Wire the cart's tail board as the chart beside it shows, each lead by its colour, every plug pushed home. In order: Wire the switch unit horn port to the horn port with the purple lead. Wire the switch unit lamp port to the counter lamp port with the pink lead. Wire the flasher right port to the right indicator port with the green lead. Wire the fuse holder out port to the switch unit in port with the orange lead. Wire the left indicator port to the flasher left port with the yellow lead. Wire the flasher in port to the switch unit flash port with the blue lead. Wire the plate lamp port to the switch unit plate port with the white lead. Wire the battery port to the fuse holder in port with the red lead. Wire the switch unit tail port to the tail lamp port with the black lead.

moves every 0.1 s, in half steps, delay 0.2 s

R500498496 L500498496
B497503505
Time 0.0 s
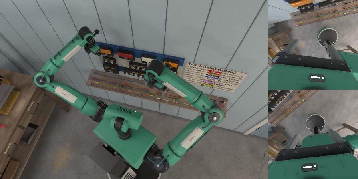C563 R508769388499600499578500438110e578755345 L410782459499600500579501438110e341760407

B490511516
B480521531
B470529546
B462537558
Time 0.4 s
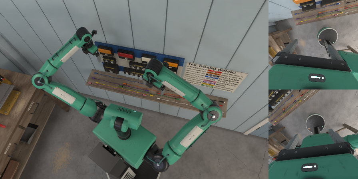C563 R506769389499600499580501440110e575755347 L406782458499600500580501440110e336760404

B458541565
B456542567
B456541566
B462536558
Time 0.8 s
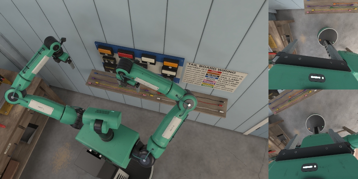C563 R466768392500600499590500456110e548755362 L355782442500600500590500456110e303760380

B469530549
B478522535
B488513520
hold
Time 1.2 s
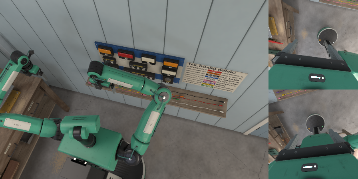C563 R433768389500600499596500471110e518756374 L315782420500600500596500471110e273759349

hold
hold
hold
hold
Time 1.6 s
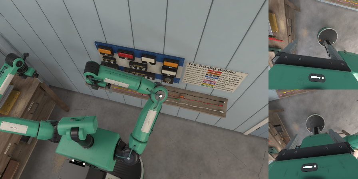C563 R431769390499600499596500473110e511756376 L312782418499600500596501473110e268759342

hold
hold
hold
R505500498 L505498498
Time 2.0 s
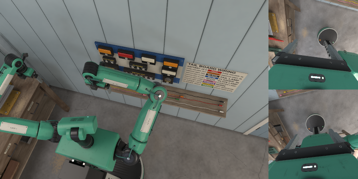C563 R429768389500600499596500473110e510755376 L311782417500600500596500473110e267760342

R500508496e497508501 L500506496e499510502
R498522495e497524501 L498522495e499526502
R500538496e499540502 L500538496e501540503
R502548496e500548504 L501548498e498546504
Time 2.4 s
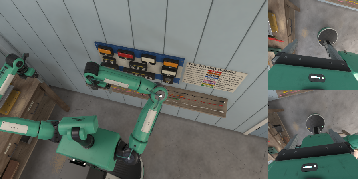C563 R430770389500600499596500473110e511756376 L311783417499600500596501473110e267760342

R504552497e502550505 L504550497e496548503
R504544497e501544503 L504544497e499544502
R502540496e499542502 L502540496e501542503
R500538496e497542501 L500538496e501540503
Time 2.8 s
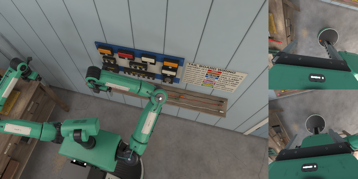C563 R430781389500600499596500473110e511765376 L311794418499600500596501473110e267770342

R500540496e497542501 L502538496e501540503
R502532496e496540500 L502532496e504536502
R502518496e496526498 L502516496e506524501
hold
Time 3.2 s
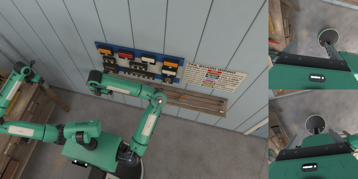C563 R429789389500600499596500473110e511774376 L311803417499600500596501473110e267779342

hold
R502498496
hold
hold
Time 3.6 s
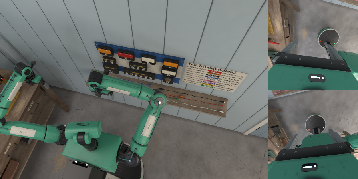C563 R429790389500600499596500473110e511777376 L311804417499600500596501473110e268782342

L501498498
L501498503504502502500
L498500512508504502500
L496500525512504502500e503498504
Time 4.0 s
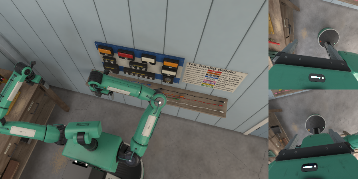C563 R429791389500600499596500473110e511777376 L311804418499600500596501473110e267782342

L490498535518506505500e505492503
L487496545520510509500e505492503
L483492557526514512500e503494506
L477488567531516514500e503494506
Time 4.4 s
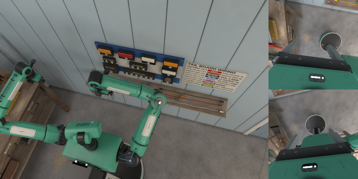C563 R429791389500600499596500473110e511777376 L310804423497600508595505470110e268782343

L473482576535520519500e504494505
L468476580537524524500e506494506
L464466588540528531500e508492506
L464454592543530539500e507490508
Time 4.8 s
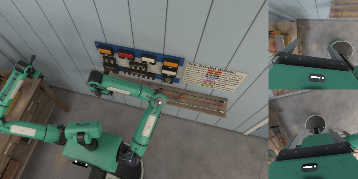C563 R429791389500600499596500473110e511777376 L303801440487594533588526460110e269780344

L461442597545536547500e507490508
L462430596545540556500e507490508
L467418591543540564500e509492509
L476404587542542575500e509490512
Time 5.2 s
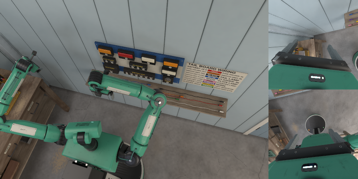C563 R429791389500600499596500473110e511777376 L295792460473574562563562454110e270778345

L489398580539544584500e509490512
L505394571537544592500e509490512
L521394561535544600500e509490512
L539398550532544610500
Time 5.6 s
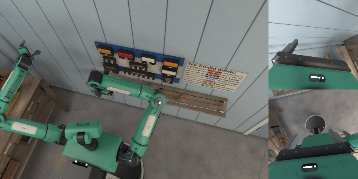C563 R429791389500600499596500473110e511777376 L290772479466535587503593464110e272775347

L558412540528542617500
L574432531525540622500
L590452523523540630500
L599480515522538632500
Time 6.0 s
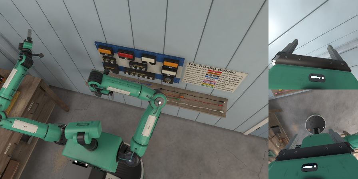C563 R429791389500600499596500473110e511777376 L297755489481499598434574488110e275772349

L599508506520538631500
L590530498518536628500
L575542491519534621500
L560548485519534612500
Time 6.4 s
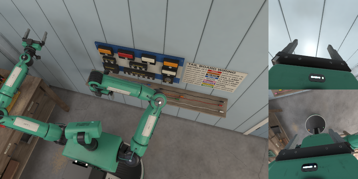C563 R429791389500600499596500473110e511777376 L319751495523487596405475520110e278770353

L539550482518532603500
L523556483518528598500
L507560483515524594500e491516516
L490562485512522591500e490516515
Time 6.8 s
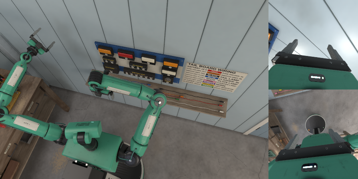C563 R429791389500600499596500473110e511777376 L330762493548507587460413529110e277772356

L473562490510520587500e491516518
L461562493506518585500e491514516
L449558493502514581500e494514515
L442550494500512575500e495512513
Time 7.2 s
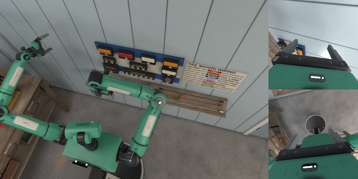C563 R429791389500600499596500473110e511777376 L326775491548534581527407523110e275775358

L435544494501510571500e495512513
L430540494496508566500e493512512
L429532493495504561500e496510512
L429524493495502556500e497508510
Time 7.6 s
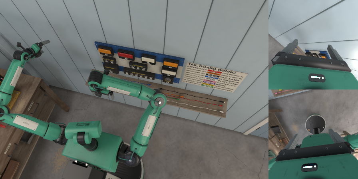C563 R429791389500600499596500473110e511777376 L313787490529556577574435519110e273778360

L431518493494502549500e497508510
L438512492492500544500e499506511
L444508490493500539500e500506509
L450504491494498533500e499504506
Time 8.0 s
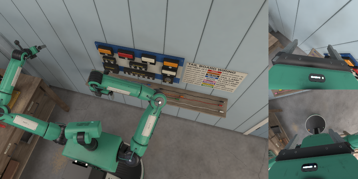C563 R429791389500600499596500473110e511777376 L297792489506567574593470519110e271781361

L459500492495498527500e499504506
L468500492496498520500e500502504
L475500491496498516500e500502504
L483498493497498510500e502500505
